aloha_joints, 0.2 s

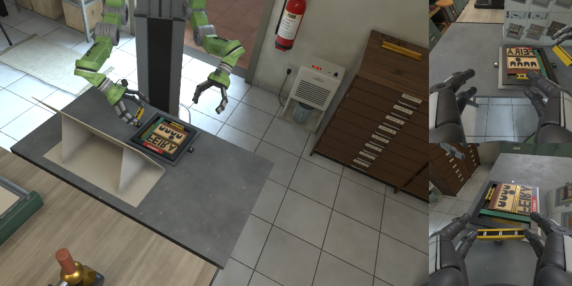R joints 5 7 67 28 86 -108 51, 631 -45 88, 21 77 -61, 96 -26 0, 104, tips 18 -60 147, 18 60 147, -18 50 149, -18 -50 149. L joints 20 -26 87 54 67 -93 73, 615 229 137, 69 -40 -60, -50 -87 0, 90, tips 18 53 147, 18 -53 147, -18 -53 146, -18 53 146. Torso joints 665. Base. Camera 1597 84 1007, -66 14 -74, 6 99 14
[0.352, -0.451, 1.521, 0.946, 1.166, -1.631, 1.271, 0.71, 0.018, 0.053, 0.147, 0.018, -0.053, 0.147, -0.018, -0.053, 0.146, -0.018, 0.053, 0.146, 0.081, 0.122, 1.174, 0.483, 1.501, -1.885, 0.883, 0.82, 0.018, -0.060, 0.147, 0.018, 0.060, 0.147, -0.018, 0.050, 0.149, -0.018, -0.050, 0.149, 0.665, 0.000, 0.000, 0.000]

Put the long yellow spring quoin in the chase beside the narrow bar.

[0.352, -0.451, 1.521, 0.946, 1.166, -1.631, 1.270, 0.72, 0.018, 0.053, 0.147, 0.018, -0.053, 0.147, -0.018, -0.053, 0.146, -0.018, 0.053, 0.147, 0.006, 0.052, 1.194, 0.563, 1.343, -1.672, 0.948, 0.82, 0.018, -0.060, 0.147, 0.018, 0.060, 0.147, -0.018, 0.029, 0.148, -0.018, -0.030, 0.148, 0.666, 0.000, 0.000, 0.000]
